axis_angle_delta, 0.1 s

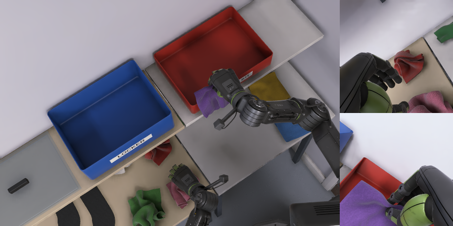R 607 -54 504, 52 -1 -85, 85 -3 52, 0, tips 17 34 124, 22 50 126, 2 46 125, -12 47 122, -27 49 109. L 494 166 141, 27 2 -96, -96 -8 -27, 33, tips 15 -23 124, 21 -71 125, 4 -71 125, -12 -71 122, -28 -73 109. Base. Camera 51 321 1932, 36 -13 -92, -55 -83 -10

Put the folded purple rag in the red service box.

right position: 2.2 -0.1 -0.5; rotation: 0.06 0.99 0.16 3.1; thumb: 0.2 2.8 -1.2; index: -0.4 -1.8 -0.9; middle: 0.2 -0.8 -0.4; ring: 0.0 0.1 0.0; little: 0.0 0.1 0.0
left position: 0.0 0.0 -0.1; rotation: 0.32 0.95 0.05 0.1; gripper: 3.3; thumb: 0.0 0.0 0.0; index: 0.0 0.0 0.0; middle: 0.0 -0.1 0.0; ring: 0.0 0.0 0.0; little: 0.0 0.0 0.0
base: 0.0 0.0 0.0
